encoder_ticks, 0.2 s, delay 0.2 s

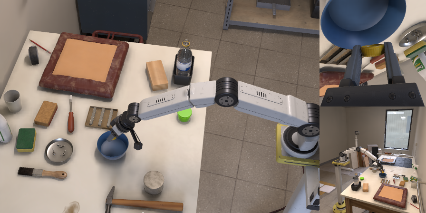R joints -2 65 58 -1 30 -144, 799 26 90, 46 1 -89, 49 83 26, 30. Camera 521 1009 1626, 6 -60 -80, -99 -14 2
2022,2785,2708,2042,2390,411,30

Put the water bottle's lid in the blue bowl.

2020,2793,2701,2047,2383,405,0
